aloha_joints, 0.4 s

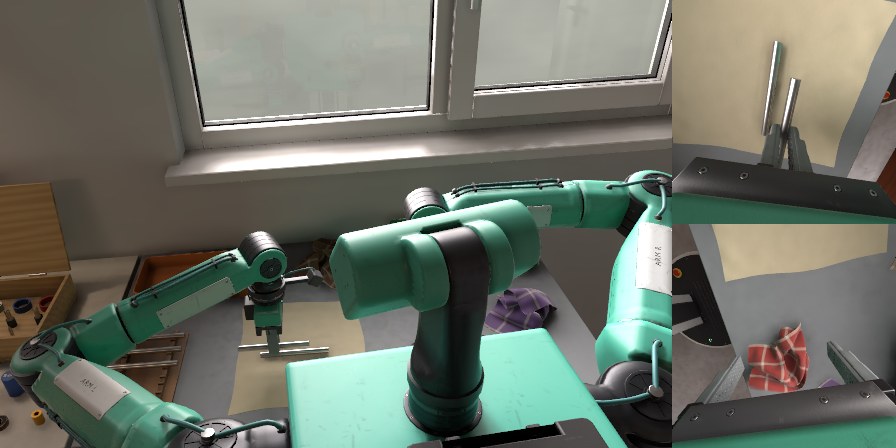R joints 105 35 -92 120 104 -90 -2, 457 -99 134, -1 0 -100, 100 -7 -1, 110. L joints 78 45 -73 119 86 -102 -23, 496 186 60, 0 1 -100, -100 8 0, 11. Torso joints 477. Base. Camera -327 147 829, 85 -10 -52, -14 -99 -4
[1.355, 0.794, -1.273, 2.071, 1.499, -1.773, -0.402, 0.10, 1.830, 0.618, -1.611, 2.090, 1.812, -1.562, -0.037, 1.00, 0.477, 0.000, 0.000, 0.000]

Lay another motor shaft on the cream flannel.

[1.329, 0.706, -1.335, 2.055, 1.437, -1.726, -0.333, 0.00, 1.830, 0.618, -1.610, 2.090, 1.813, -1.563, -0.037, 1.00, 0.476, 0.000, 0.000, 0.000]
